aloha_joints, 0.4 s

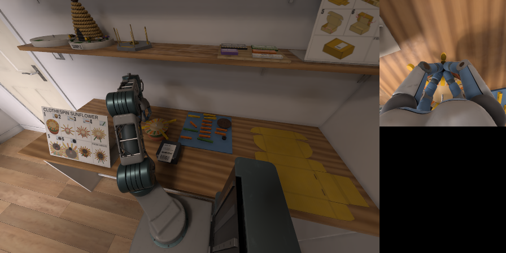R joints 34 31 33 72 -4 75 92, 400 -503 110, 1 1 -100, -89 -45 -2, 7, tips 0 -11 159, 15 0 159, 0 15 159, -12 0 158. Torso joints 499. Base. Head -78 44. Camera -43 82 675, 15 -70 -69, -98 -21 0
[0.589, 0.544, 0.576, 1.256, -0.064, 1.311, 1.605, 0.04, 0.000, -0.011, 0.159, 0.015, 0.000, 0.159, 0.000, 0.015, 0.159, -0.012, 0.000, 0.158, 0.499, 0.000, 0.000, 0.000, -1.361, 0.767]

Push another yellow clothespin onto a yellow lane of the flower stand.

[0.598, 0.537, 0.565, 1.235, -0.071, 1.345, 1.609, 0.10, 0.000, -0.021, 0.157, 0.020, 0.000, 0.157, 0.000, 0.021, 0.157, -0.020, 0.000, 0.157, 0.499, 0.000, 0.000, 0.000, -1.360, 0.767]
